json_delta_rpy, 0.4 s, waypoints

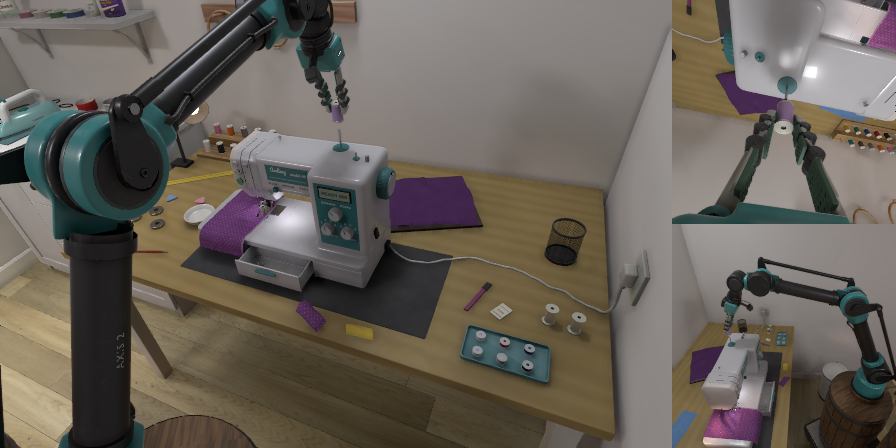R 610 641 423, 17 30 -94, -86 51 0, 24. Camera 558 -280 795, 2 79 -62, 99 -9 -10

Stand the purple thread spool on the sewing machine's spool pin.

{"arm": {"position": {"x": 0.5, "y": -1.5, "z": -18.4}, "grip": 0.16}}
